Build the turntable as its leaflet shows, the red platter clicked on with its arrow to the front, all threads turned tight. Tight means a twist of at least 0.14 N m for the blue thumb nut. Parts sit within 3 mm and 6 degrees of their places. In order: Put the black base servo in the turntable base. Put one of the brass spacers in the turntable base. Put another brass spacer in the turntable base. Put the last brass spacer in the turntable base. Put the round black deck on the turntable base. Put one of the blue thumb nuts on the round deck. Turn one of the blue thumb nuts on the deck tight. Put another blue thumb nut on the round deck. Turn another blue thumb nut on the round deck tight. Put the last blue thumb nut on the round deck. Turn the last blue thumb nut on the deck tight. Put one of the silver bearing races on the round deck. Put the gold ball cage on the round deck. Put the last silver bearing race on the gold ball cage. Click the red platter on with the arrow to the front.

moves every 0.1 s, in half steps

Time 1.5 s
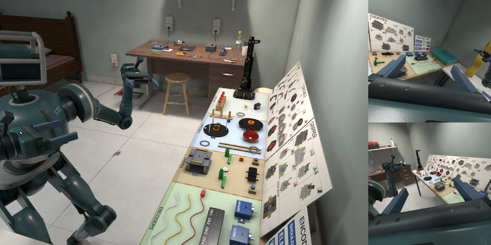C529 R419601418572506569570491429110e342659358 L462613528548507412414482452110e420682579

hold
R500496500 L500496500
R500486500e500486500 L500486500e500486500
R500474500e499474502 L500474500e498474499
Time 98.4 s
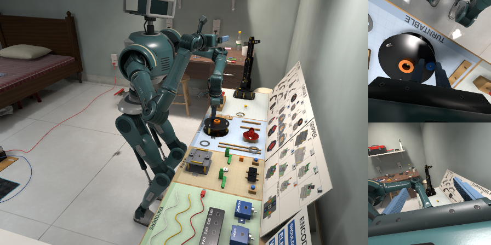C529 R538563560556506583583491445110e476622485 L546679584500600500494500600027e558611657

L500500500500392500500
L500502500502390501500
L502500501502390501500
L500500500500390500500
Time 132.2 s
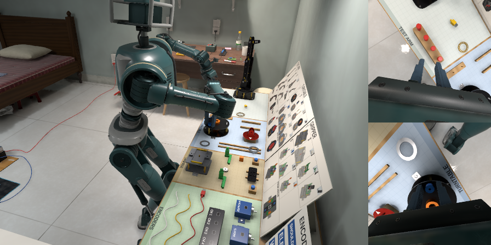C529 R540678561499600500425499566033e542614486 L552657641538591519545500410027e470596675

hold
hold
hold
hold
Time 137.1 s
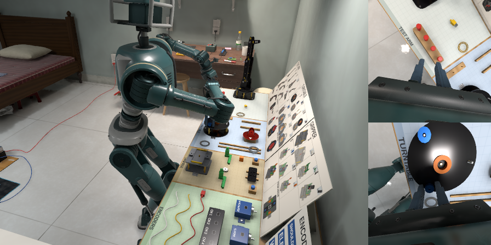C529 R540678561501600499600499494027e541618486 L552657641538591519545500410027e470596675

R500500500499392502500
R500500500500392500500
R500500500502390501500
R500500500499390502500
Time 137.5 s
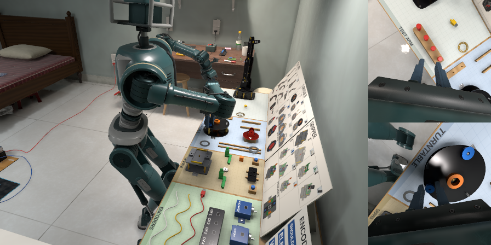C529 R540678561501600500571499570027e542614486 L552657641538591519545500410027e470596675

R500500500499392502500
R500500500500390500500
R501500498500392500500e502492501
R501500498499390502500
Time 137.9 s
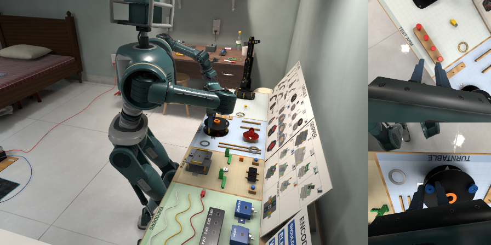C529 R540678561501600500496500600027e542610487 L552657641538591519545500410027e470596675

R500500500499392502500
R500500500500390500500
R500500500500390500500
R500500500500396500483
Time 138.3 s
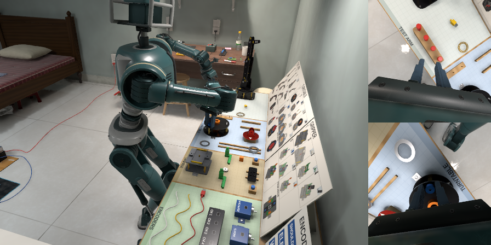C529 R540678561501600500423501564027e543607487 L552657641538591519545500410027e470596675

R500500500500428500500
R500500500500462500500
R500500500500486500500
hold
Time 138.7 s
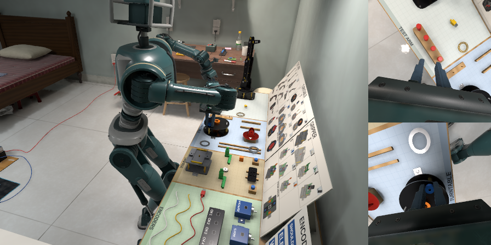C529 R540678561501600500406501533019e543606488 L552657641538591519545500410027e470596675

hold
R500500500500546500500
R500500500500592500500
R500500500500608500500
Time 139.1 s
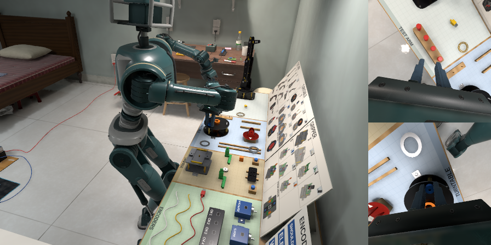C529 R540678561501600500422501562019e543607488 L552657641538591519545500410027e470596675

R500500500500610500500
R501500498500608500500
R501500498500610500500
R501498498500610500500
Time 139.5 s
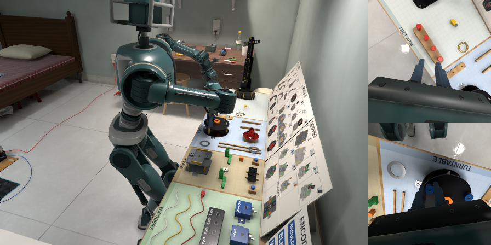C529 R540678561501600500494500600019e542610487 L552657641538591518545500410027e470596675

R501498498500608500500
R501498498500608500500
R501498498501610498500
R501498498499610497500e495522497
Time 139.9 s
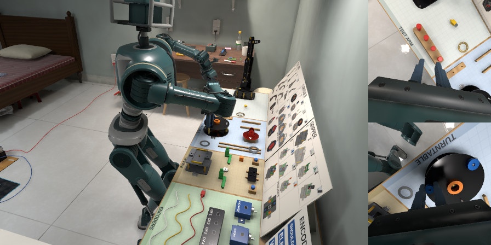C529 R540678561501600500569499572019e542613487 L552657641538591518545500410027e470596675

R501498498500610500500
R501498498500610500500
R501498498498608499500
R499498497498608499500
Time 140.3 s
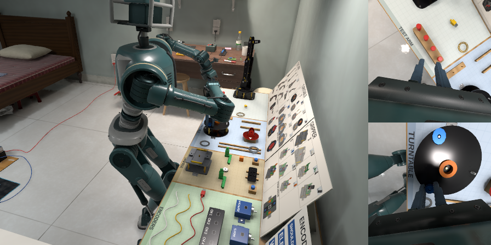C529 R540679561501600500600499497019e540618486 L552657641538591518545500410027e470596675

R499498497501608498500
R499498497501610498500
R499498497500610500500
R498498499500612500500
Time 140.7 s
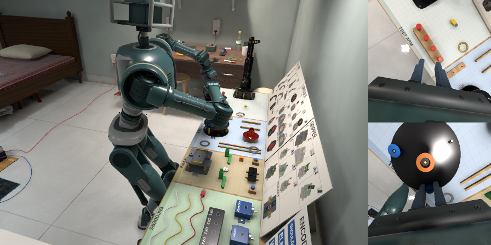C529 R541679561501600500565499424019e539623486 L552657641538591518545500410027e470596675

R498498499500610500500
R498498499500608500500
R498498499500610500500e485532503
R498498499500610500500
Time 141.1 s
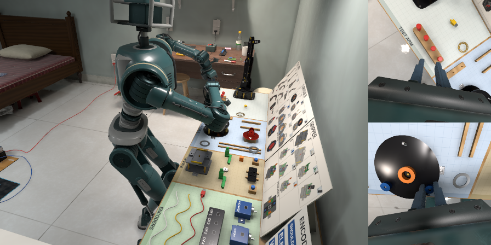C529 R541679561501600500487500401019e536629486 L552657641538591518545500410027e470596675

R500496500500608500500
R499496502500610500500
R499496502501602498500
R499496502503574499500
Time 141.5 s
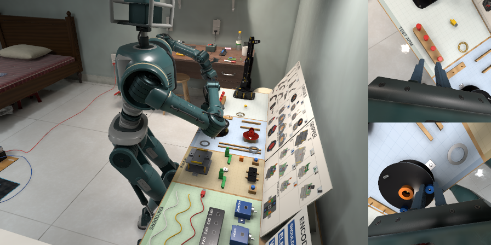C529 R540679561501600499420500441019e533636487 L552657641538591519545500410027e470596675

R499496502503532499510
R499496502500470500508
R500498500500416500500
R500502500500394500500
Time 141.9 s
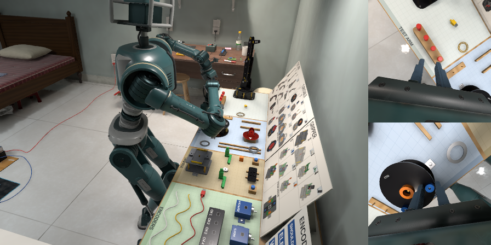C529 R540678561501600500430501428027e534634487 L552657641538591519545500410027e470596675

R501502498500392500500
R500500500499390502500
R500500500497390501500
R500500500500390500500
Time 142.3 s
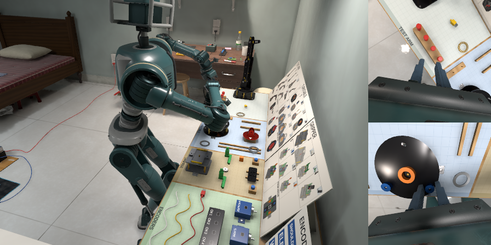C529 R540678561501600499506499400027e537627486 L552657641538591519545500410027e470596675

R498500499500390500500
R498500499500390500500
R500500500499392502500
R500500500499390502500e507480500
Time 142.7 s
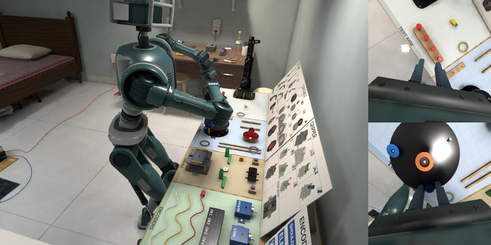C529 R540678561501600499578499437027e539621486 L552657641538591519545500410027e470596675

R500500500500392500500
R500500500500392500500
R500500500499392502500
R500498500499390502500
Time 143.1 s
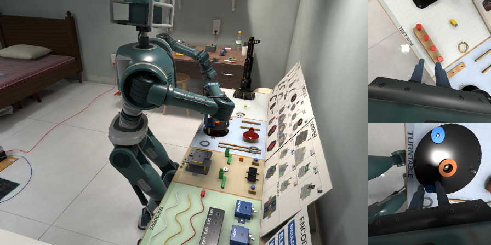C529 R540678561501600500599499515027e541617486 L552657641538591519545500410027e470596675

R501500498500390500500
R500500500502392501500
R500500500499390502500
R500500500500390500500
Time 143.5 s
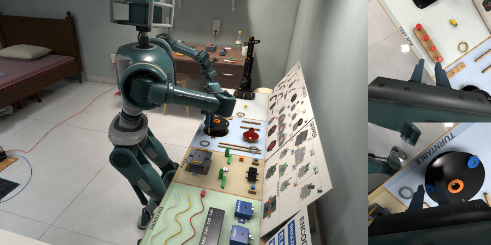C529 R540678561501600500555500583027e542612487 L552657641538591519545500410027e470596675

R500500500500392500500
R501500498499392502500
R500500500499390502500
R500500500500390500500
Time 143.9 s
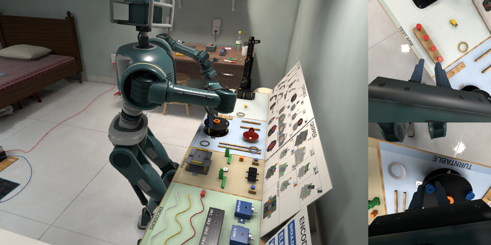C529 R540678561501600500476500597027e543609487 L552657641538591519545500410027e470596675

R500498500500390500500
R500500500500390500500
R500500500500398500482
R500500500500428500500
